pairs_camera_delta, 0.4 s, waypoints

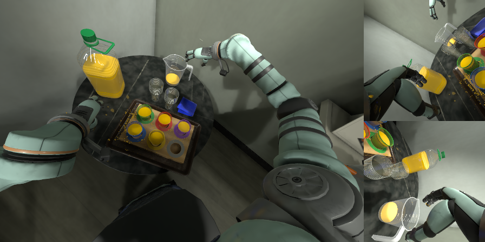R 64 -283 581, -20 -7 98, -95 -23 -22, 69, tips 13 -2 104, 18 80 106, 3 80 106. L -262 -15 371, -43 15 89, -14 96 -23, 55, tips 13 -6 104, 18 -73 105, 4 -73 105. Base. Head -29 39. Camera 1044, 24 -40 -89

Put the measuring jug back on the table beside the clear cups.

done
